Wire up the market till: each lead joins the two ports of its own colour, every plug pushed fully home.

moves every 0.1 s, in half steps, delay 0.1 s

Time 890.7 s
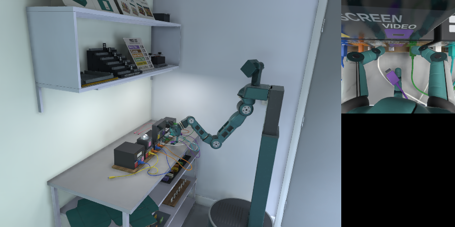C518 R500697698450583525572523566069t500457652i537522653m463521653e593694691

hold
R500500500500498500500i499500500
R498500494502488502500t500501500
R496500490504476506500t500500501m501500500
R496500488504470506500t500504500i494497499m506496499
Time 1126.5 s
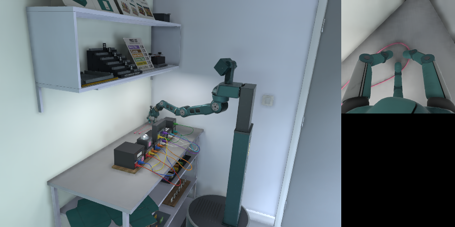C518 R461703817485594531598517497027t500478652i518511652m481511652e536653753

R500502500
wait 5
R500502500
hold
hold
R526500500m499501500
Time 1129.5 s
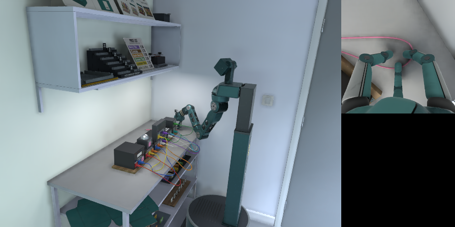C518 R522705797484594531598517497027t500478652i518511652m481511652e573696736

R552500479
R532500487m499501501
R508500496
R488498506
R478492510
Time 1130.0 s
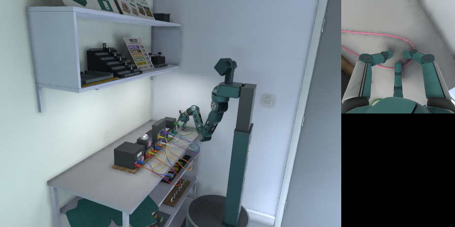C518 R530705794484594530598517497027t500478652i518511652m481511653e577699733

R478474510
R482456508
R482438508
R482432508
R488456506
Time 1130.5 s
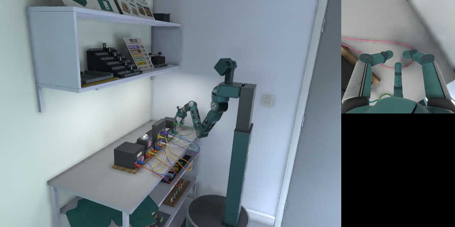C518 R525693796484594531598517497027t500478652i518511652m481511653e572694740

R494486502
hold
hold
R456500501494506498500t500499500m501499499
R412500503488512496500t500500501
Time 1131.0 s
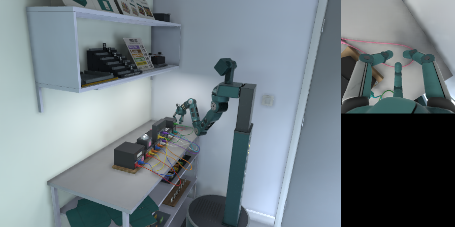C518 R523690797485594530599517496027t500478652i519511652m481511653e570691744

R392500502486512496500
R392500502484512496500t500501500
R396500500484512496500
R398500496486514496500m499500501
R398504484488514498500
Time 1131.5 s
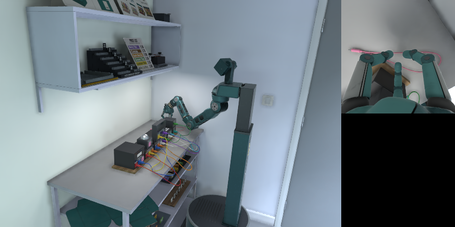C518 R495690797493598517598510483026t500478652i518511652m482511652e552679747

R400512472490512498500
R409522459492512498500
R417528447492512498500
R423532439492512498500
R431530441494510498500
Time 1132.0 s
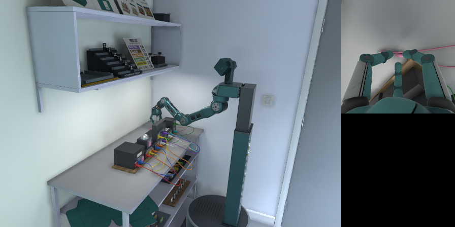C518 R468696784498600507595504469027t500478652i518511652m481511653e535667741

R459520463496506500500
R486506490
R500500500
hold
hold
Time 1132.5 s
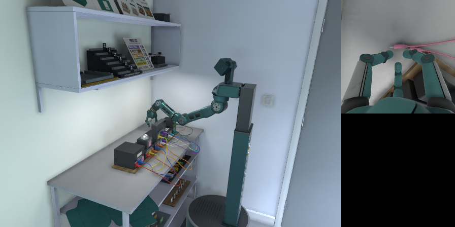C518 R462699779499600505594503467027t500478652i518511652m481511653e532666738

hold
R500510520494492498500
R499520538490486498500
R499526534492490498500
R500530516
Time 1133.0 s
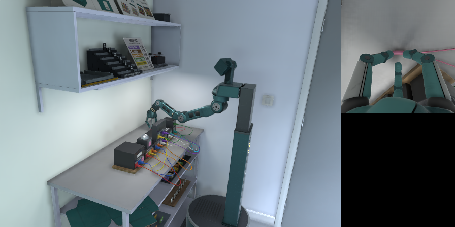C518 R462703785500600500596500473027t500478652i518511652m481511653e532660743

R500524504
R500514500t500502500i498499500m503498500
R500508498t500505500i496498500m505497499
Rm505497500
Rt500505500i496498500m505497500
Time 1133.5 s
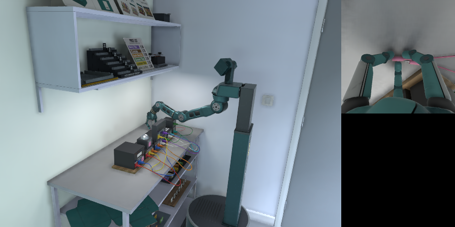C518 R462706785500600500596500473020t500481652i516509652m484509652e532661743

Rt500505500i496498500m504498500
Rt500501500i496498500m500500499
R500506498t500503499i496497498m505497498
Rt500510495i488493493m514492493
R500506498500500500500t500516491i480489487m522487487
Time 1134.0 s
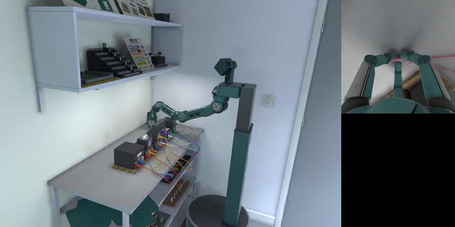C518 R462706785500600500596500473014t500485652i513507652m486508652e532661743

Rt500516491i480488486m523487485
Ri483490488
hold
Rt500509495
hold
R500504498
R500498498
R500490498
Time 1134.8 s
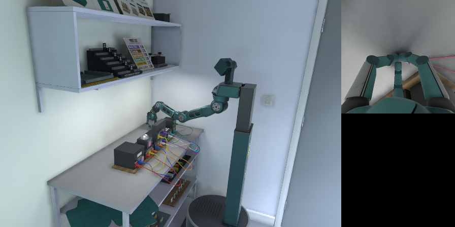C518 R462706785500600500596500473005t500493649i508504650m486508652e532661743

R500478500
R500466500
R502450500
R502442500
R500460500
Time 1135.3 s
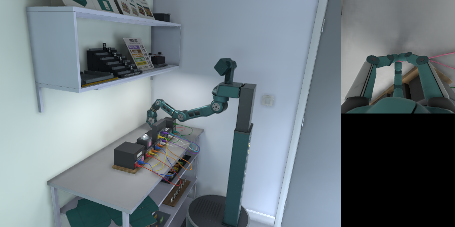C518 R462699785500600500596500473005t500493649i508504650m486508652e531659743

hold
hold
hold
R502476500512492494500
R506452500526486488500
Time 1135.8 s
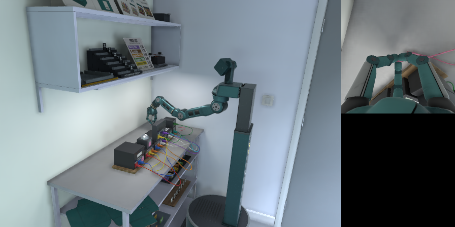C518 R463694785501600501596500474005t500493649i508504650m486508652e531657744

R508444498530484484500
R510448496530482484500
R512448498530482484500
R514450498530484482500
R514448498530484482500
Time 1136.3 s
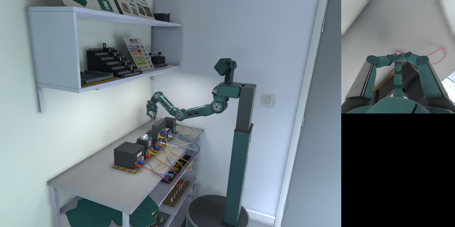C518 R466679786511595530599492489005t500493649i508504650m486508652e526656738

R514446498530484484500
R516446498528484484500
R518448496528484482500
R522450496530484482500
R524452496530484480500
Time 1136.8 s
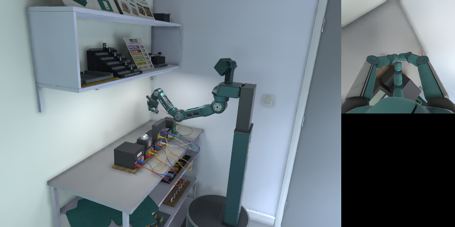C518 R470663786518580558598478500005t500493649i508504650m486508652e523656732

R526452496528486480500
R528452496528486480500
R532454497528486480500
R534456497528486480500
R536456497528486480500
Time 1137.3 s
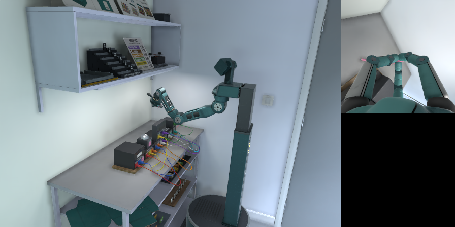C518 R478650785520557580592461506005t500493649i508504650m486508652e522660726

R538458495528486478500
R538458495528486478500
R540458495526488478500
R540456495526488476500
R540458495528488476500
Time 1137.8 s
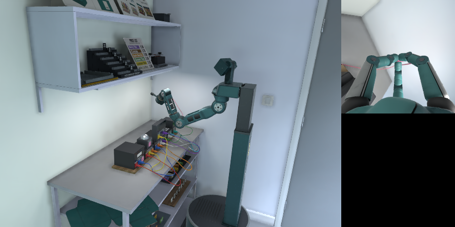C518 R489637785516530594581442505005t500493649i507504650m486508652e524666722

R540456497528488476500
R542456497526488476500
R540454497526490476500
R538452499526490474500
R534450497526490474500
